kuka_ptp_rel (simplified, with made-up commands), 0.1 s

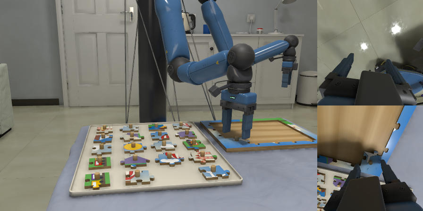R joints 29 14 95 0 -109 -98, 463 -431 44, 0 0 -100, 93 -36 0, 62. L joints 28 17 96 0 -113 -28, 473 428 72, 0 0 -100, 0 -100 0, 94. Torso joints 327. Base. Camera 698 -1242 322, -52 82 -24, 85 53 0

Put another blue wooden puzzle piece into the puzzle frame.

R: PTP_REL {A1 1.63, A2 -0.55, A3 1.34, A4 -0.01, A5 -0.84, A6 10.09}
